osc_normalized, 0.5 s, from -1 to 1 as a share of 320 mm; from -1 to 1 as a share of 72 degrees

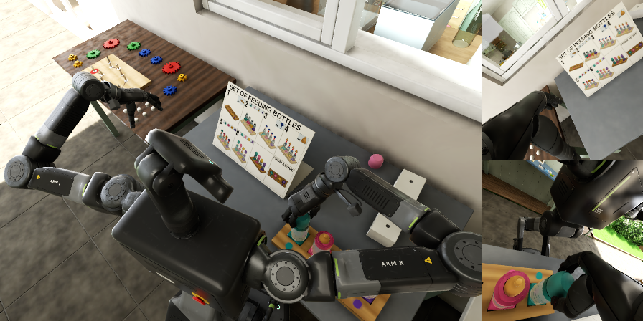R 238 -190 165, 0 0 -100, -70 71 0, 41, tips 15 18 124, 25 73 124, 6 74 124, -10 43 56, -22 42 51. L 328 434 293, 0 -1 -100, -94 34 -1, 96, tips 15 12 123, 21 -106 124, 4 -106 125, -13 -107 122, -28 -104 102. Base. Camera -123 -254 974, 49 33 -81, 45 -89 -10

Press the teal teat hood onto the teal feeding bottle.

[0.000, 0.000, 0.042, 0.000, 0.000, 0.000, 0.11, -0.012, -0.112, 0.034, 0.008, 0.055, 0.012, -0.003, 0.054, 0.013, 0.000, 0.000, 0.000, 0.000, 0.000, 0.000, 0.002, -0.001, 0.000, 0.000, 0.000, 0.000, -1.00, 0.000, 0.000, 0.000, 0.000, 0.000, 0.000, 0.000, 0.000, 0.000, 0.000, 0.000, 0.000, 0.000, 0.000, 0.000, 0.000, 0.000, 0.000]
